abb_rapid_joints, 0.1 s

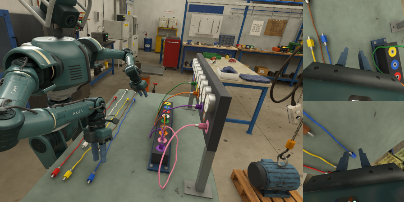R joints 79 63 -103 137 56 -94 11, 329 -280 62, 18 -32 -93, 89 -34 29, 32. L joints 74 65 -91 134 48 -101 138, 375 310 95, 31 41 -86, 90 -41 14, 32. Torso joints 481. Base. Camera 578 -759 562, -12 90 -42, 98 17 7
T_ROB_R: MoveAbsJ [79.2,62.6,-102.8,136.9,55.5,-94.5,10.5], vmax, fine, tool0;
T_ROB_R: g_MoveTo 32.0;
T_ROB_L: MoveAbsJ [73.7,64.5,-91.2,134.5,48.0,-100.6,137.8], vmax, fine, tool0;
T_ROB_L: g_MoveTo 32.0;
Set_torso [480.6];
Set_base [0.0,0.0,0.0];

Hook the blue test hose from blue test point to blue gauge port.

T_ROB_R: MoveAbsJ [80.5,62.6,-104.8,135.1,58.9,-98.5,-1.3], vmax, fine, tool0;
T_ROB_L: MoveAbsJ [68.9,70.1,-92.3,134.8,47.3,-101.5,144.7], vmax, fine, tool0;
